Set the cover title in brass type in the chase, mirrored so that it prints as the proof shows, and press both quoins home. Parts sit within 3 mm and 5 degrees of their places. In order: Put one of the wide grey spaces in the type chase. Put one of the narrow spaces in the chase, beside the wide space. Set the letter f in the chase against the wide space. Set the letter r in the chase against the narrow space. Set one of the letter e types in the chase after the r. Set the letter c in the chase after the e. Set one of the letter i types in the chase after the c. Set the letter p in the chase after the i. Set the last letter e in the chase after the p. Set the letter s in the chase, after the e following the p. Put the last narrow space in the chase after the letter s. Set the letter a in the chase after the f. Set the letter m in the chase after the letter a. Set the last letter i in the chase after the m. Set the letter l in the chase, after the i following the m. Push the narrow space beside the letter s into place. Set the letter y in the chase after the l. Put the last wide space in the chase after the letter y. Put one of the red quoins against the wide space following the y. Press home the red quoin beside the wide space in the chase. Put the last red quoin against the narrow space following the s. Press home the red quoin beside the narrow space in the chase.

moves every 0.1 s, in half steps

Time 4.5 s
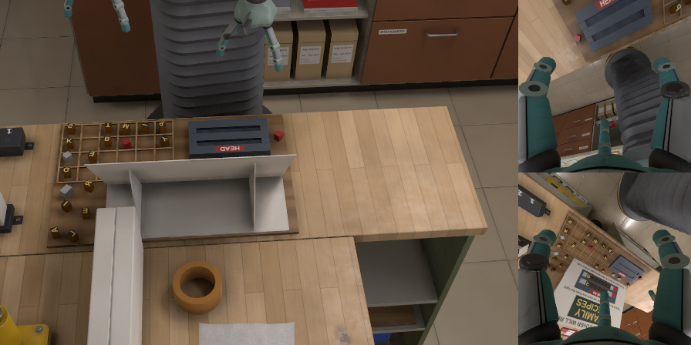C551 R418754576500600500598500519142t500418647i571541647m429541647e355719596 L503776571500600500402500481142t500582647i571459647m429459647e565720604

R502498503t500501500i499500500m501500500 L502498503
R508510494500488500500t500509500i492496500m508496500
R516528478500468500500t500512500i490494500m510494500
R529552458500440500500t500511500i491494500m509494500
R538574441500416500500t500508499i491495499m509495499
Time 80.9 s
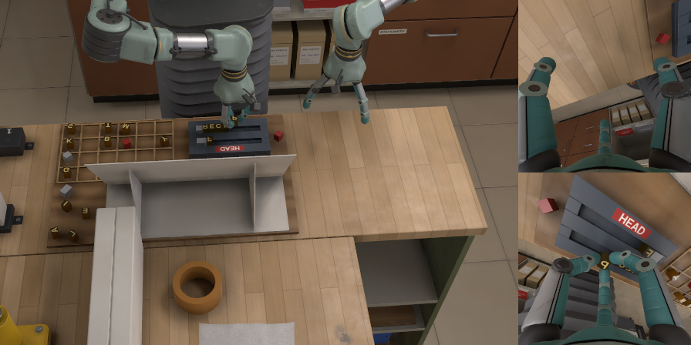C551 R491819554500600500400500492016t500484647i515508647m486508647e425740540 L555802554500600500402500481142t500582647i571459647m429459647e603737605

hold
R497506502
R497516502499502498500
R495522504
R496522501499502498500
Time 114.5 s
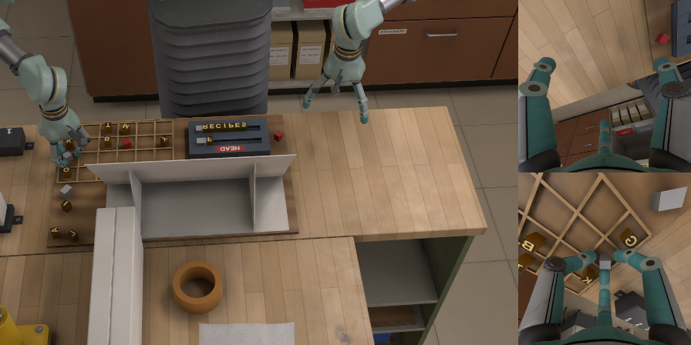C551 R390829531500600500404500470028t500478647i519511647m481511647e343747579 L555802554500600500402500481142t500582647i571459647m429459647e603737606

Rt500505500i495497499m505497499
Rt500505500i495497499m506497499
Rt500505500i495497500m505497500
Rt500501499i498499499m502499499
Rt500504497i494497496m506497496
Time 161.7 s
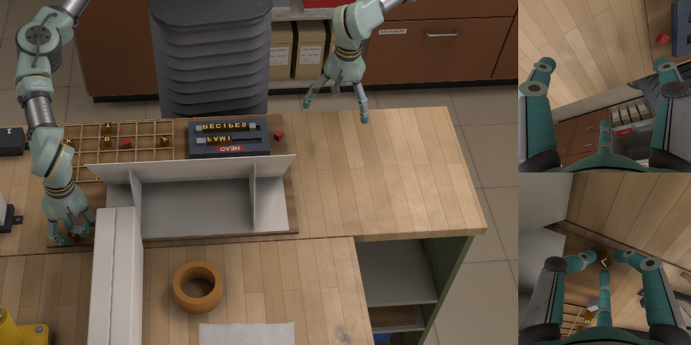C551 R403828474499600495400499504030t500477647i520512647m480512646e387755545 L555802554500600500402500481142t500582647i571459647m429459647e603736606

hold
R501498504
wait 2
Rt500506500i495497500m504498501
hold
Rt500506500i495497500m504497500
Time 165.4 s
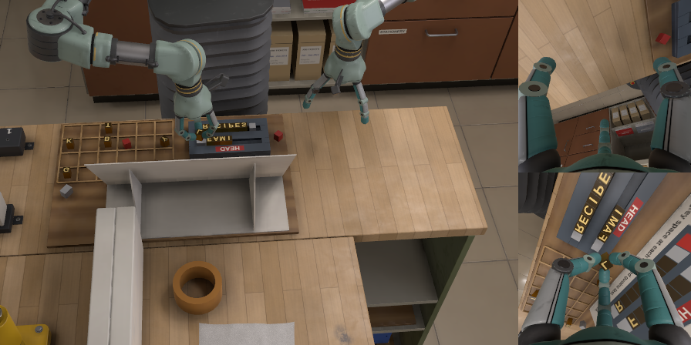C551 R473814538509600502519501402016t500485647i513508647m484508646e396743542 L555802554500600500402500481142t500582647i571459647m429459647e603736605

R628516536494420505500
R613518533494432505500
R588522526495450504500
R556520518497470502500
R527512509
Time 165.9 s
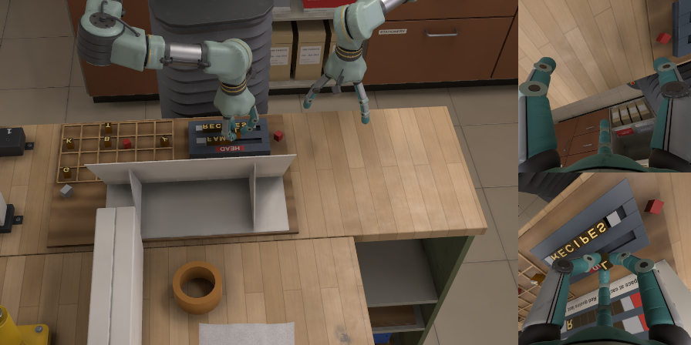C551 R493818543504600502555499416016t500485647i513508647m484508646e421742539 L555802554500600500402500481142t500582647i571459647m429459647e603736606

hold
hold
Rm507497497
hold
hold
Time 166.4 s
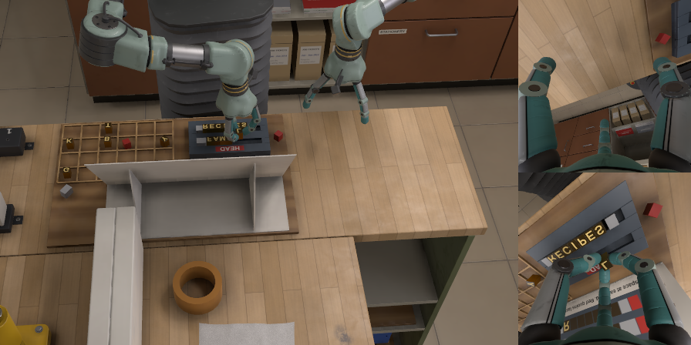C551 R494819543504600502557499418016t500485647i513508647m485509646e423743539 L555802554500600500402500481142t500582647i571459647m429459647e603736605

hold
hold
R496498501
hold
hold
hold
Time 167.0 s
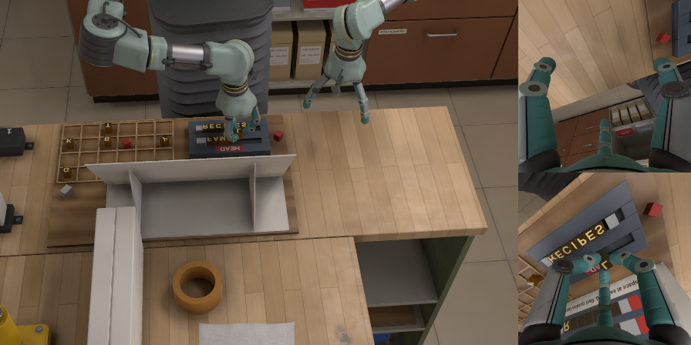C551 R494819543504600502557499418016t500485647i513508647m485509646e423743539 L555802554500600500402500481142t500582647i571459647m429459647e603736606

R495506504502510499500
R496516505502518499500
R496520505502518499500
R497520502
R497516502
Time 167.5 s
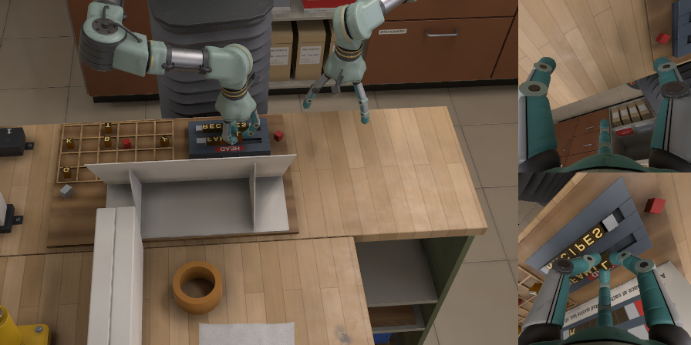C551 R493823543505600502549500413016t500485647i513508647m485509646e422745539 L555802554500600500402500481142t500582647i571459647m429459647e603736606

R497514502
R497512502
R497512502
hold
hold
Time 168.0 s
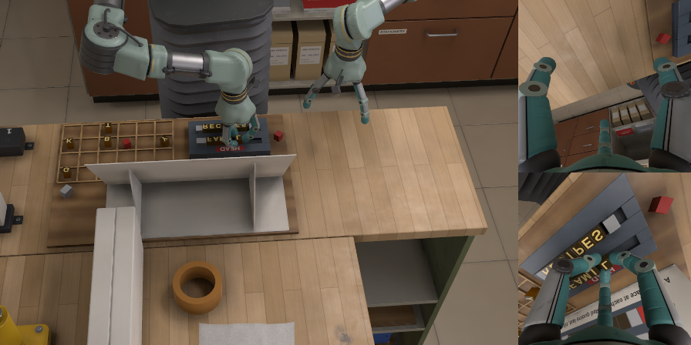C551 R493825543505600502549500413016t500485646i514508647m485509646e422748539 L555802554500600500402500481142t500582647i571459647m429459647e603736606

R498500501
Ri494499497m505495497
hold
hold
R497498502t500502499i497499499m503498499
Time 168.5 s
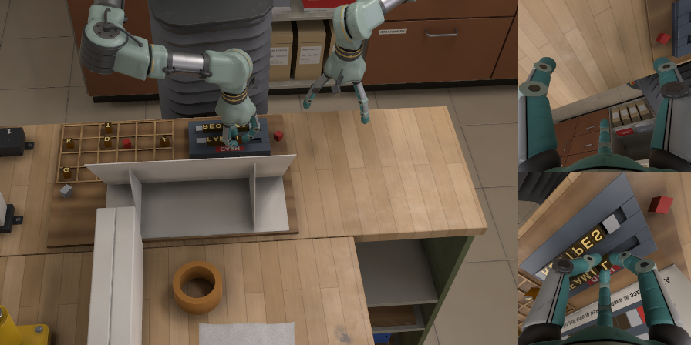C551 R493825543505600502549500413016t500485646i513509647m485509646e423748539 L555802554500600500402500481142t500582647i571459647m429459647e603736606

R494498502t500499500i500499500m501500500
Rt500498500i501500500m499501500
R493498500t500497500i502501500m497501500
R488498501498496501500t500496500i503502500m496502500
R483498500496490505500t500493500i505503500m494503501
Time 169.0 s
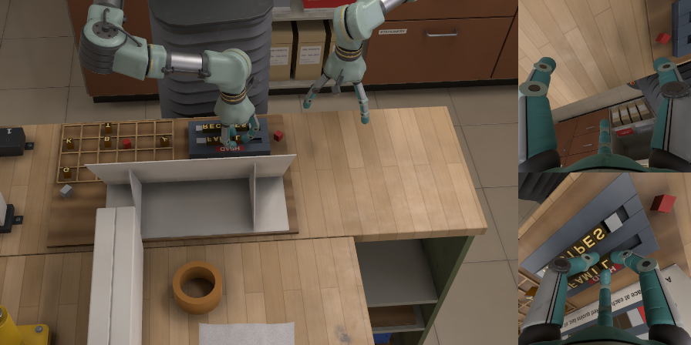C551 R492825543505600502550499413023t500481646i517510647m483511646e422748539 L555802554500600500402500481142t500582647i571459647m429459647e603736605

R480496500496484508500t500493500m493503501
R480496500496484508500t500494500m493502501
R484496499498488507500t500499500
Rt500501500m501499500
Rt500502500i499500499m503498500
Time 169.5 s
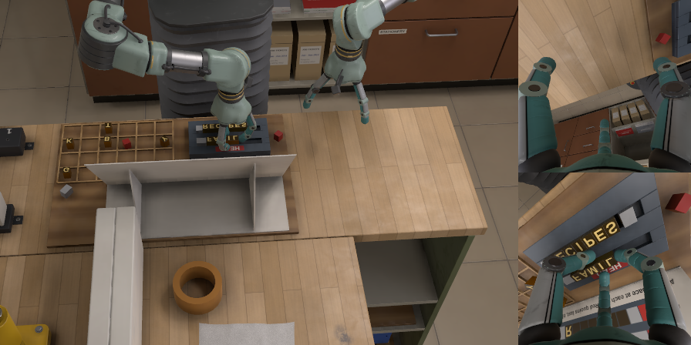C551 R489825543500600500557500418034t500476646i522512647m477513647e422745539 L555802554500600500402500481142t500582647i571459647m429459647e603736605

Ri498499499m504498500
hold
hold
R504496502i497499499
R511496504
R512488503i497498499
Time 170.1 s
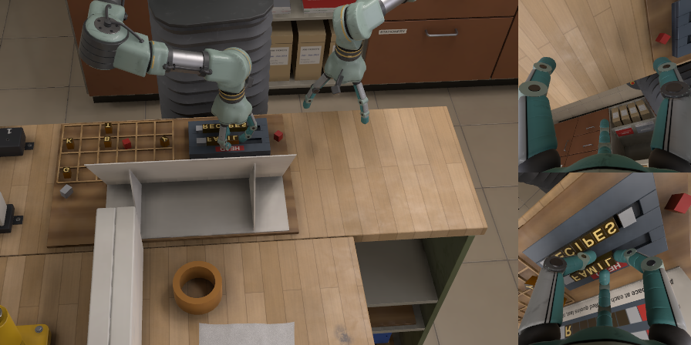C551 R490825543500600500557500418030t500477646i520512647m480511647e423745539 L555802554500600500402500481142t500582647i571459647m429459647e603736605

R511478504i499499500
R512466509
R517464520i501501500
R533472543
R547484562
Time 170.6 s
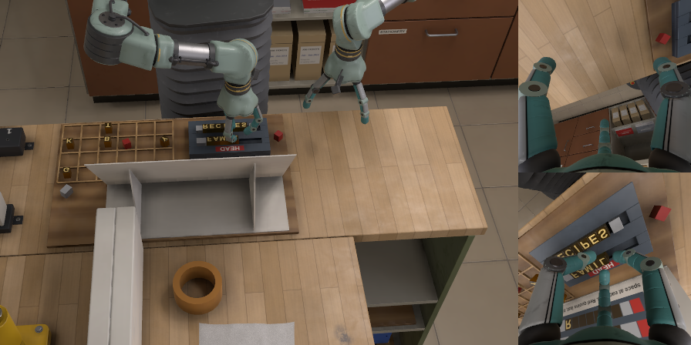C551 R494820546500600500557500418030t500477646i519511646m480511647e427741540 L555802554500600500402500481142t500582647i571459647m429459647e603736605

R550496563
R542508549
R523522527
R510532513
R498530504
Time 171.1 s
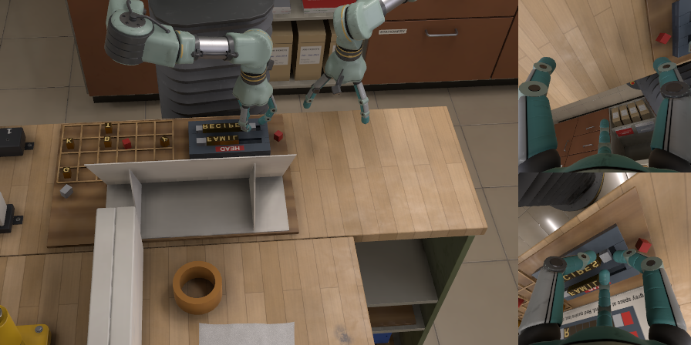C551 R502822555499600500557500418030t500477646i520512646m480511647e436744541 L555802555500600500402500481142t500582647i571459647m429459647e603736605

R496520501
R490510500
R486502501
R480500500
R478498501
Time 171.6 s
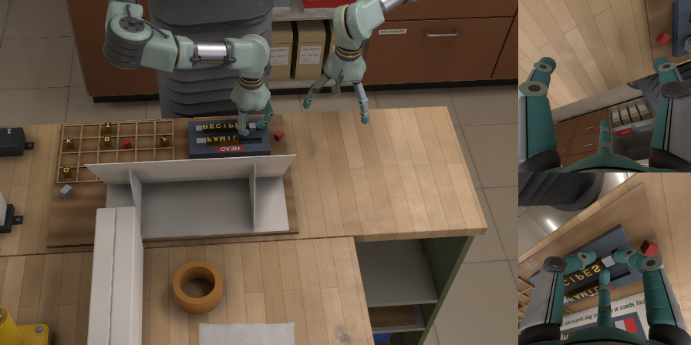C551 R501825554500600500557500418030t500477646i520512646m480511647e435745540 L555802554500600500402500481142t500582647i571459647m429459647e603736605

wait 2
R496498501m499500500
hold
Ri499499500m499501500
hold
R501496502
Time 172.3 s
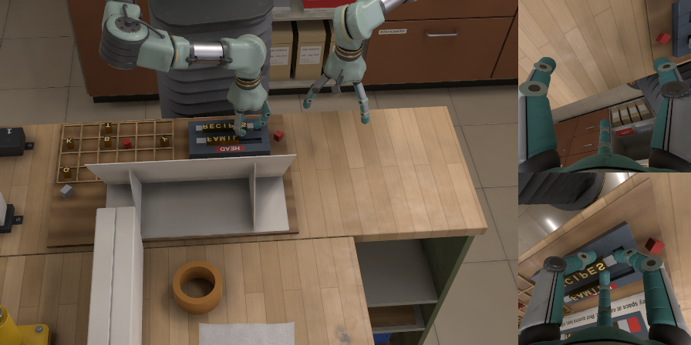C551 R499825554500600500557500418031t500477646i521512647m480512647e433745540 L555802554500600500402500481142t500582647i571459647m429459647e603736605

R507494502
R511488504i498499500
R511480504i499499500
R498470501499506498500
R479462498499516498500i501500500e475488497
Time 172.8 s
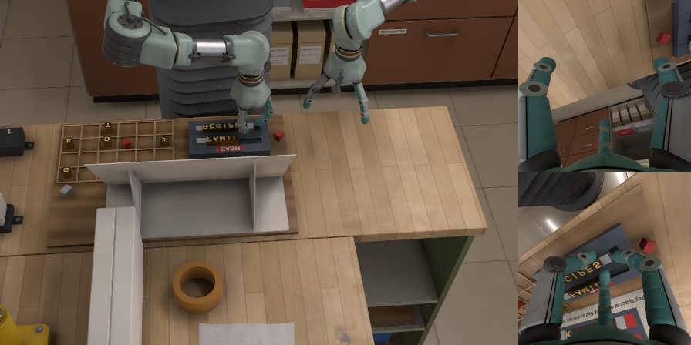C551 R500822554500600500556500417030t500477646i519511647m480512647e435744540 L555802554500600500402500481142t500582647i571459647m429459647e603736605

R446464491500538500500
R410476483500562500500
R380490478500582500500
R365498474500594500500
R361500475500598500500
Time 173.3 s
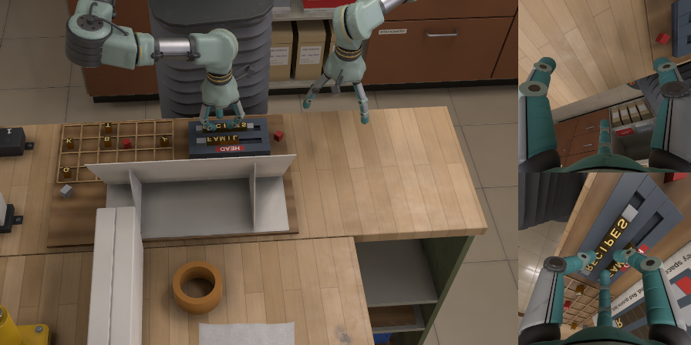C551 R483819551500600500516500401030t500477646i520511647m480512647e415743539 L555802554500600500402500481142t500582647i571459647m429459647e603736605

R361500475500598500500
R362500477500596500500m500499500
R365502477500596500500
R382508479501584502500
R408518484501564502500
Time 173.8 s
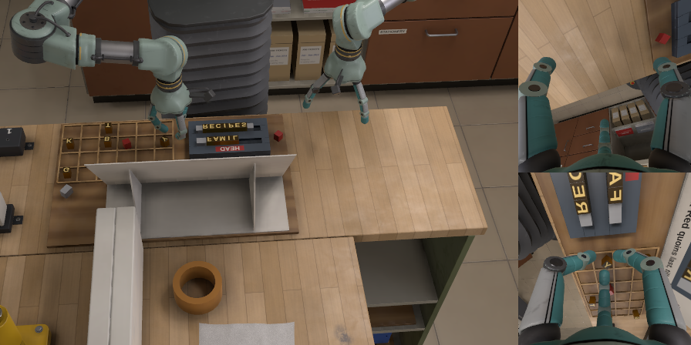C551 R455820545501600500449500414030t500477646i520511647m480511647e385747545 L555802554500600500402500481142t500582647i571459647m429459647e603736606

R443520491501540502500
R472514496
hold
R498500501
hold
